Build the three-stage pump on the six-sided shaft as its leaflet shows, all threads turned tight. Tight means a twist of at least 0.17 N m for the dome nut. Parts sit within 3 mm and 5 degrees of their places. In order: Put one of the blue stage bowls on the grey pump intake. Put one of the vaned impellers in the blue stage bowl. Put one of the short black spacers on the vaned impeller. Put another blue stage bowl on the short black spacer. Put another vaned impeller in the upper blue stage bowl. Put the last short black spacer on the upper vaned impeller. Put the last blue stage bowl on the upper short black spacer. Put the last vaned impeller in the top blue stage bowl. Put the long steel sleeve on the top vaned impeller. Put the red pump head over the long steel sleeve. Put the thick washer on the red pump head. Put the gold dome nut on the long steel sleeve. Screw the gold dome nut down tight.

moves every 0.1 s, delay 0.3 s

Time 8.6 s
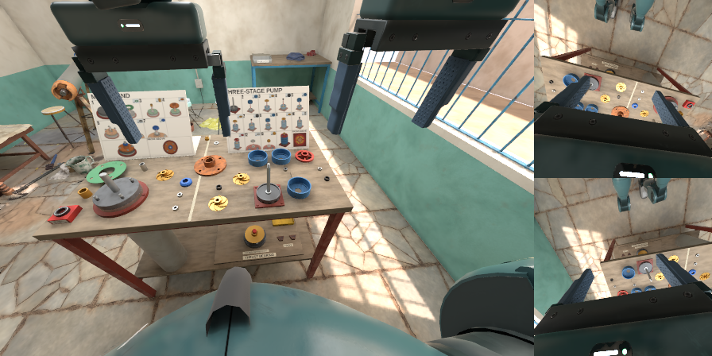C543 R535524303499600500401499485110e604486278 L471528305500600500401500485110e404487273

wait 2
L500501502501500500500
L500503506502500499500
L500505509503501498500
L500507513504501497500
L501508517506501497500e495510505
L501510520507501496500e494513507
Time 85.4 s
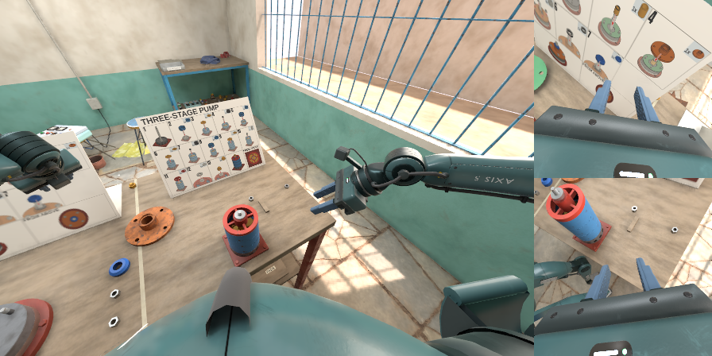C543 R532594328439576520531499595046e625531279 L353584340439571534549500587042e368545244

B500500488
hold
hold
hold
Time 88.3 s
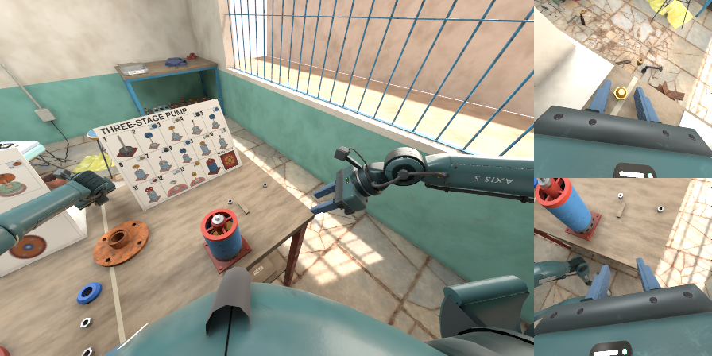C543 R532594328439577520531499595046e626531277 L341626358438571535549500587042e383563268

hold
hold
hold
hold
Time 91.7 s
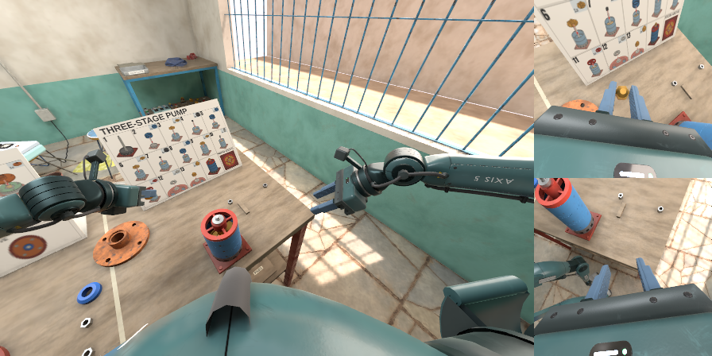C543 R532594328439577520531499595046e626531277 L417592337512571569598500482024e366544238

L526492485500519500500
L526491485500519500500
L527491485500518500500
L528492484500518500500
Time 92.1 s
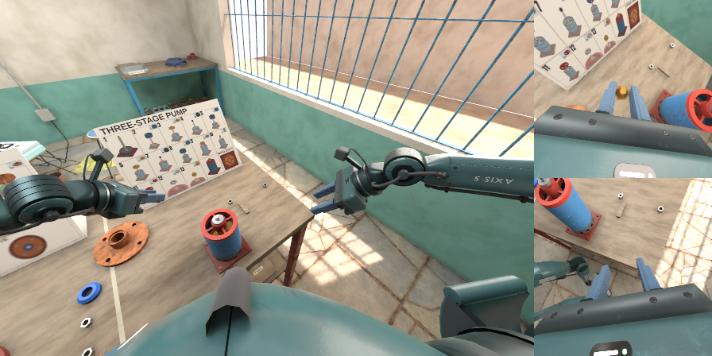C543 R532594328439577520531499595046e626531277 L428589330531571563590500456024e366542235

L528491484500519500500
L528491484500519500500
L529492483500519500500
L531493483500518500500e501499512
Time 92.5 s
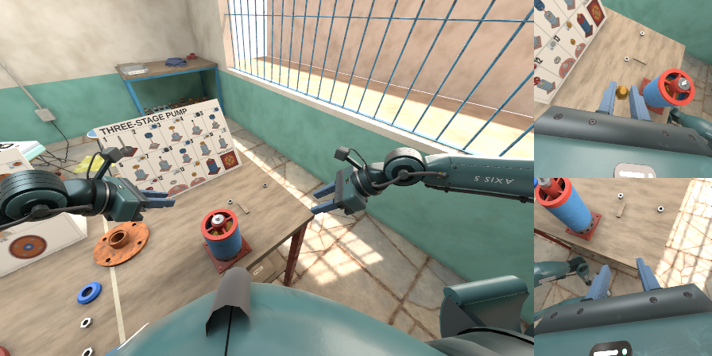C543 R532594328439577520531499595046e626531277 L440585323547571552574500433024e366542236

L532495484500518500500
L532498484500518500500
L530500485500516499500
L523502489499511499500
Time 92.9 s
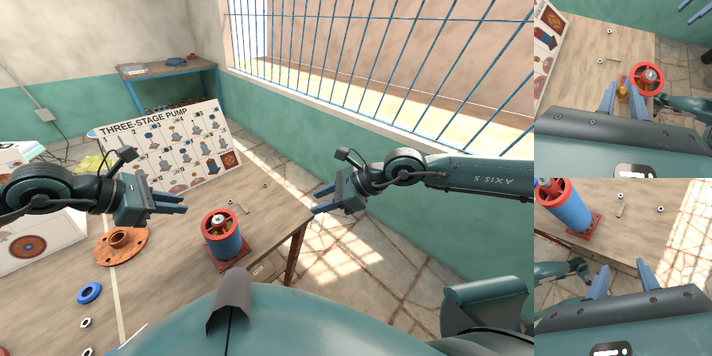C543 R532594328439577520531499595046e626531277 L455582315561571535550501413024e367542242

L515502494499507500500
L507501497500504500500
hold
hold
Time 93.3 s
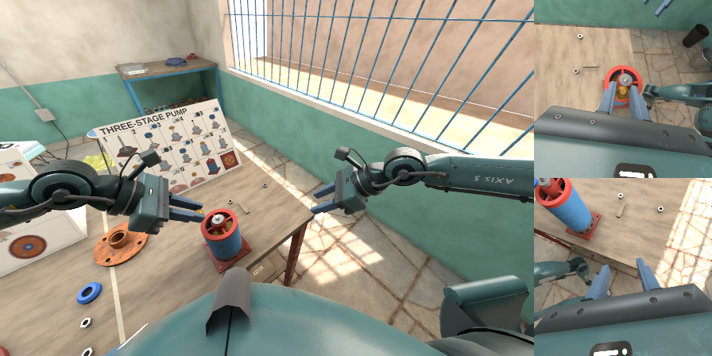C543 R532594328439577520531499595046e626531277 L464582311566571525536500407024e369544249

hold
L505501502
L511502504
L516503506
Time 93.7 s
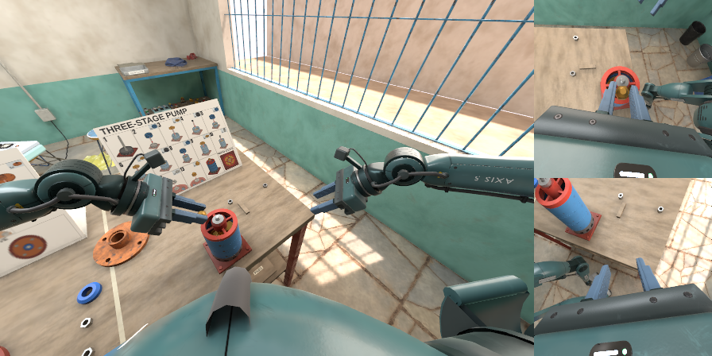C543 R532594328439577520531499595046e626531277 L464582311566571525535500406024e369544249

L517504507
L512505505
L505505502
L501505500
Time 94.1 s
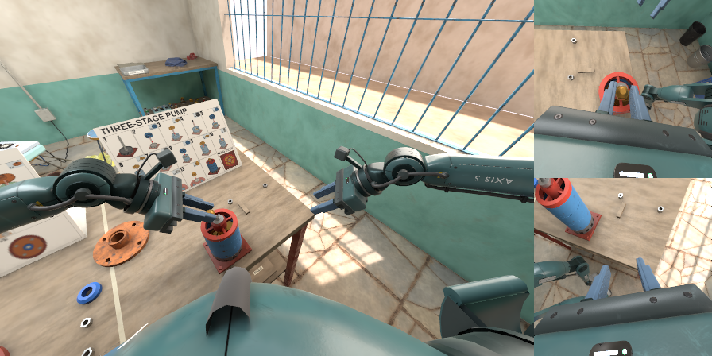C543 R532594328439577520531499595046e626531277 L471583313566571525535500406024e372546256

L500505500
L500503500500502500500
L500501500500505500500
L500500500500509501500
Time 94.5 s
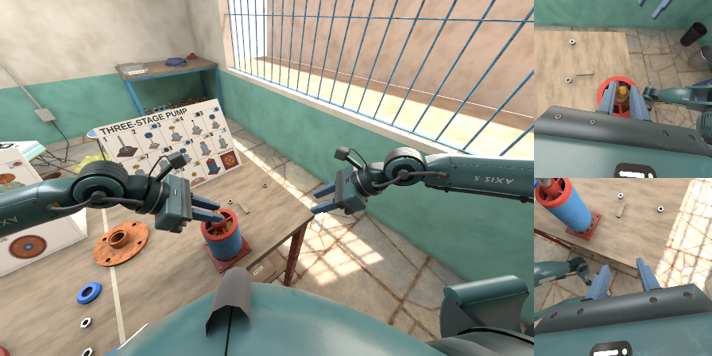C543 R532594328439577520531499595046e626531277 L472586314566570525535500406024e373547258

L500501500500513501500e503499507
L500501500500515500500
L500500500501516500500
L500500500501516500500
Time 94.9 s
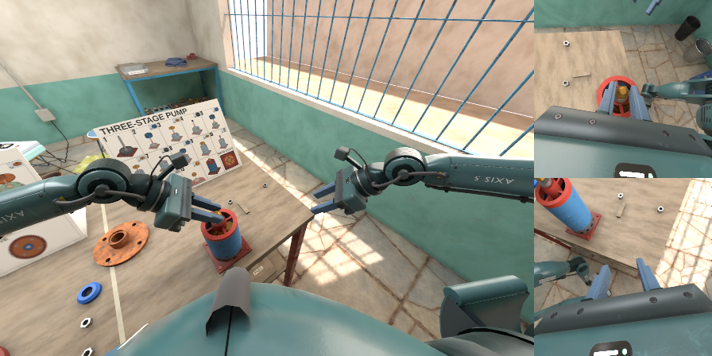C543 R532594328439577520531499595046e626531277 L472586313569571515522500403024e374548259

L500500500500515500500
L500500500500511500500
L500500500501506500500
L500500501501503500500
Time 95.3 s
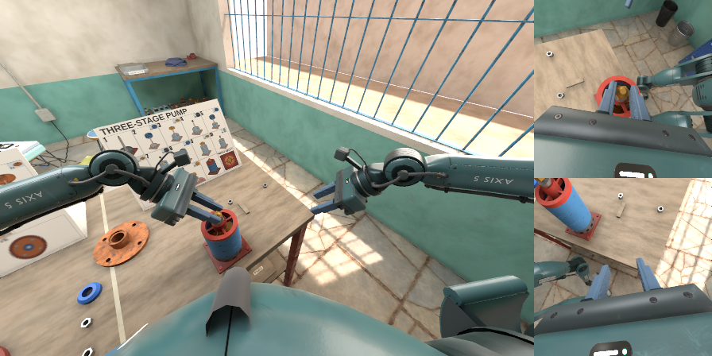C543 R532594328439577520531499595046e626531277 L472586313571571499499499400024e376549264

hold
hold
L500500501500499500510
L500500501500499500508
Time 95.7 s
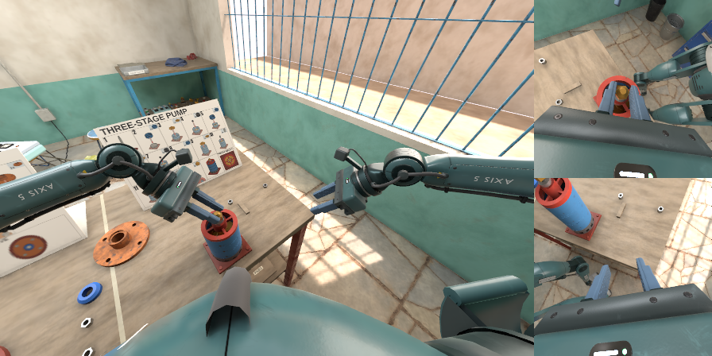C543 R532594328439577520531499595046e626531277 L472586313570571494492500400023e377550265

hold
hold
hold
L499500500500500502500
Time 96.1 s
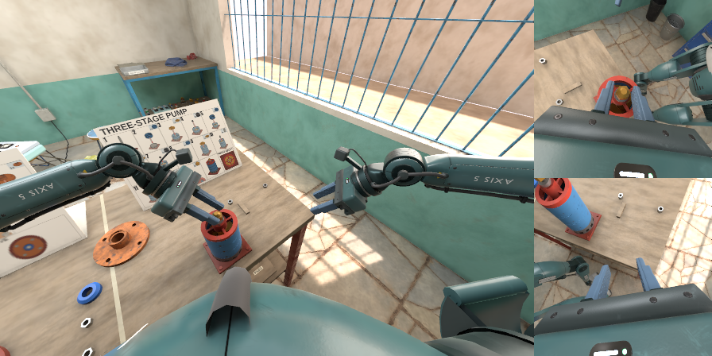C543 R532594328439577520531499595046e626531277 L472586313570571495493500400031e377550265

L499500500500500504500
L500501500501500508500
L500501500501500512500
L500501500501500515500
L499501500501500516500
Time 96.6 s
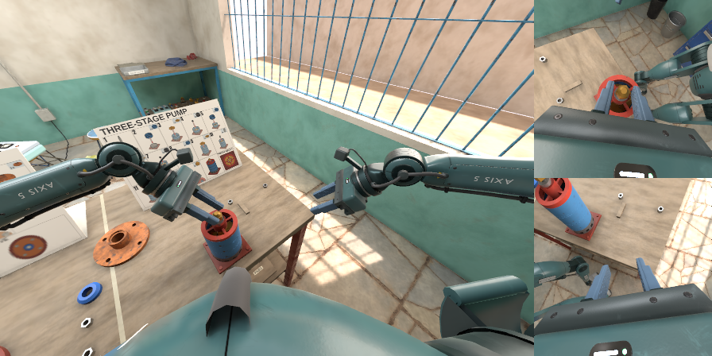C543 R532594328439577520531499595046e626531277 L472586313567574495493500400031e378548267

L499501499501500517500e512481519
L499500500501501517500
L499500500501500517500
L499501500501500517500
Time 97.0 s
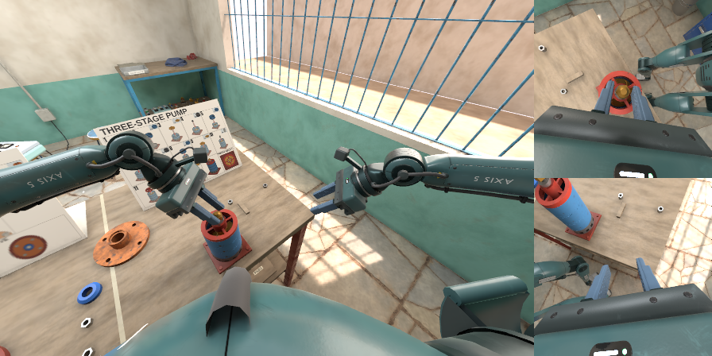C543 R532594328439577520531499595046e626531277 L472587313549587496493500400031e382542274

L499501500501500517500
L499501501502500516500
L499501500501500515500
L499501500501500513500
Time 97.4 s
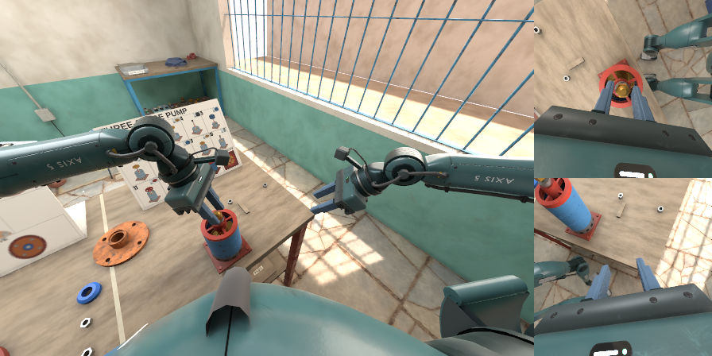C543 R532593328439577520531499595046e626531277 L471587313525597498492500400031e390535283

L499500500501500510500
L499500500500500506500
L499500500500500503500
hold
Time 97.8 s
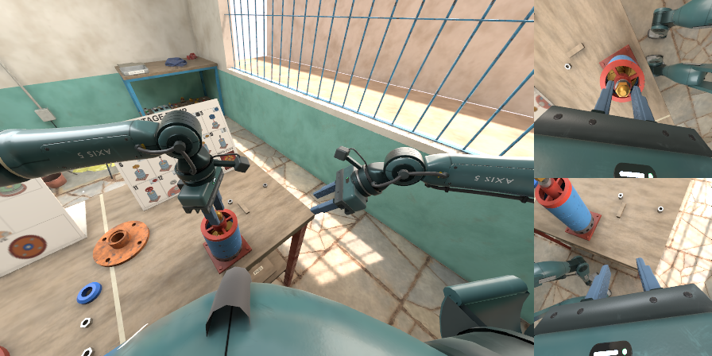C543 R532593328439577520531499595046e626531277 L471587313504600500493500400031e397531289

hold
L500500499500480500500
L500501500500460500500
L500501500500453500500
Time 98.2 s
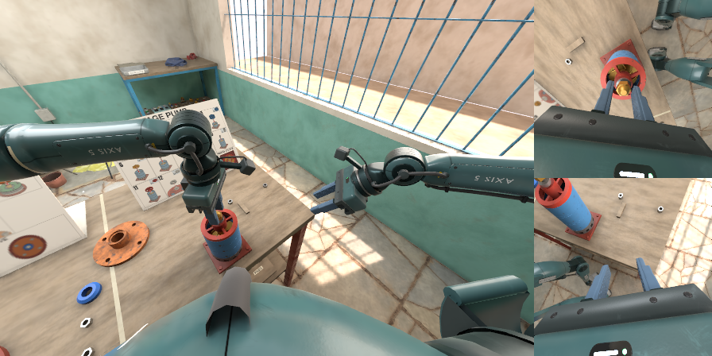C543 R532593328439577520531499595046e626531277 L470587313500600500493500400031e398530289

L500500500500452500500
L500500500500452500500e501495500
L500500500500452500500
L500500500500452500500
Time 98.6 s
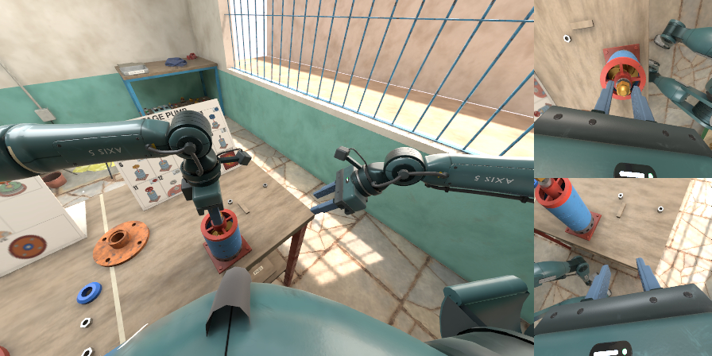C543 R532593328439577520531499595046e626531277 L470587313500600500547500412031e398530289

L500500500500452500500
L500500500500452500500
L500500500500455500500
L500500500500472500500
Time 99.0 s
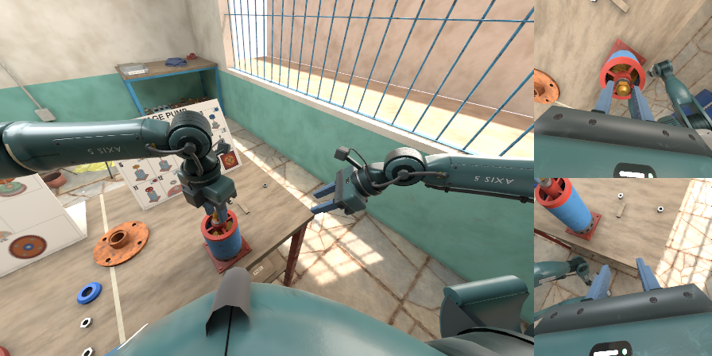C543 R532594328439577520531499595046e626531277 L470587313500600500594500465031e398529289

L500500500500490500500
hold
L500500500500500500481
hold
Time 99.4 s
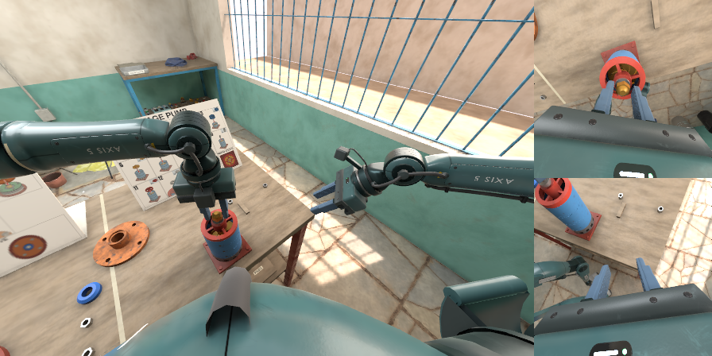C543 R532594328439577520531499595046e626531277 L470587313500600500599500516031e398529289

hold
hold
L500500500500504500500
L500500500500522500500e501496500
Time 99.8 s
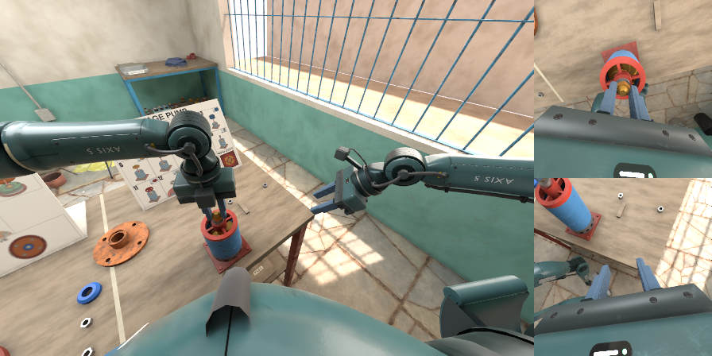C543 R532594328439577520531499595046e626531277 L470587313500600500599500516021e398529289

L500500500500541500500
L500500500500550500500
L500500500500552500500
L500500500500552500500
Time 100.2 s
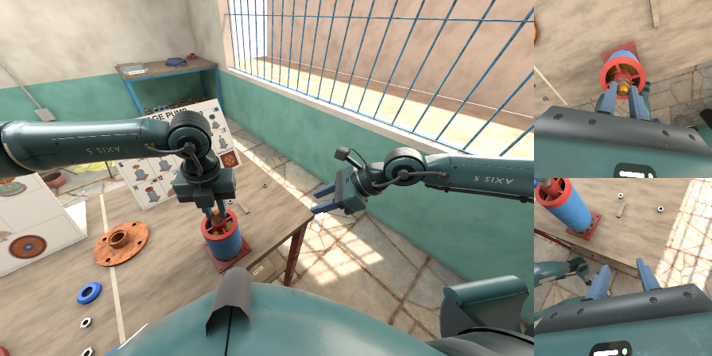C543 R532594328439577520531499595046e626531277 L470587313500600500600500494021e399528289

L500500500500552500500
L500500500500552500500
L500500500500552499500
L500500500500553499500e499499499
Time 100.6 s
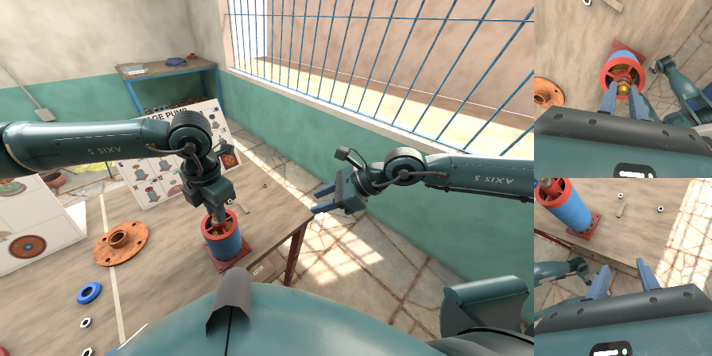C543 R532593328439577520531499595046e626531277 L470587313500600500567500426021e399530289

L500500500500553500500
L500500500500552500500
L500500501500552500500
L500500501500552500500
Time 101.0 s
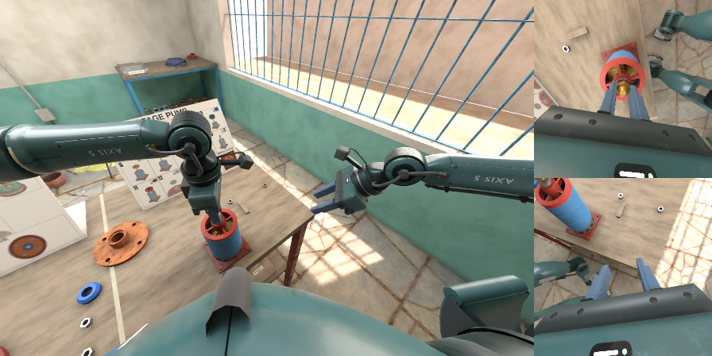C543 R532593328439577520531499595046e626531277 L470587313500600500495500400021e398530289

L500500501500552500500
L500500501500552500500
L500500501500552500500e500498500
L500500501500552500500
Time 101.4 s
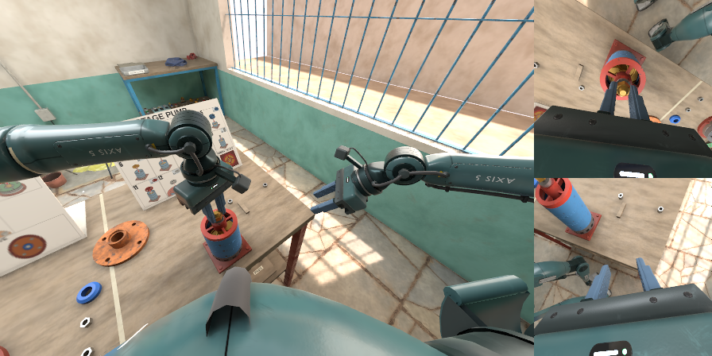C543 R532593328439577520531499595046e626531277 L470587313500600500426500433021e398531290

L500500501500552500500
L500500501500552500500
L500500501500553500500
L500500501499553500500
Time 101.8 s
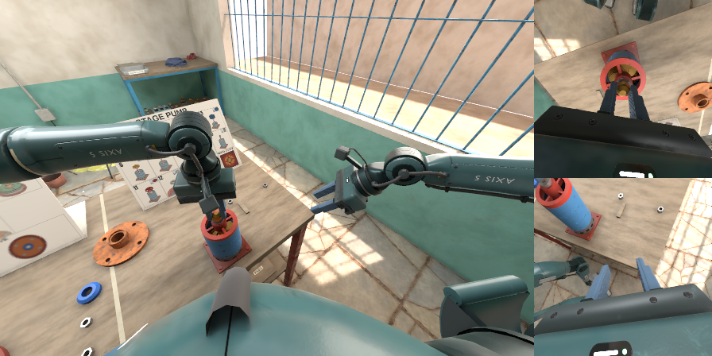C543 R532593328439577520531499595046e626531277 L470587313500600500400500504021e398532290

L501500501499548500500
L501500501500530500500
hold
L501500501500502499500
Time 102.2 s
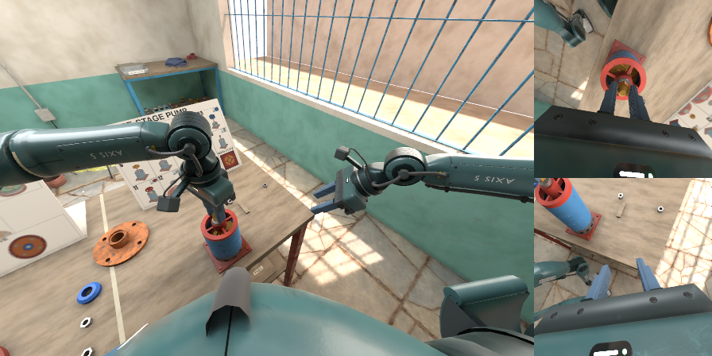C543 R532593328439577520531499595046e626531277 L470587313500600500432500574021e398533290

hold
hold
L501500501500499500510
hold
